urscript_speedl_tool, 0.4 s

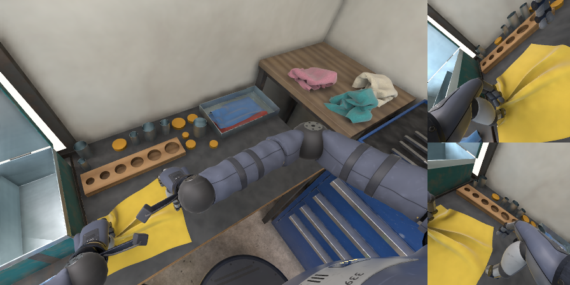R -82 578 238, -6 100 -3, -50 -1 86, 72, tips 15 3 125, 24 90 126, 7 90 125, -10 40 66, -22 39 60. L -239 638 121, -3 100 -2, 51 0 -86, 9, tips 15 -35 124, 23 -60 125, 6 -59 125, -10 -41 64, -21 -40 57. Base. Camera 665, 6 80 60, 100 -8 0

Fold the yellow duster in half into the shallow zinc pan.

speedl(in_tool([0.000, 0.000, 0.000, 0.00, 0.00, 0.00]), a=5) # right
rq_move(64) # right
set_thumb([0.000, 0.000, 0.000]) # right
set_index([0.000, 0.000, 0.000]) # right
set_middle([0.000, 0.000, 0.000]) # right
set_ring([0.000, 0.000, 0.000]) # right
set_little([0.000, 0.000, 0.000]) # right
speedl(in_tool([0.001, -0.001, -0.017, 0.00, 0.00, 0.00]), a=5) # left
rq_move(207) # left
set_thumb([0.000, 0.011, 0.000]) # left
set_index([0.003, -0.009, 0.002]) # left
set_middle([0.000, -0.011, 0.000]) # left
set_ring([0.000, 0.000, 0.004]) # left
set_little([-0.001, 0.003, 0.006]) # left
set_base([0.000, 0.000, 0.000])
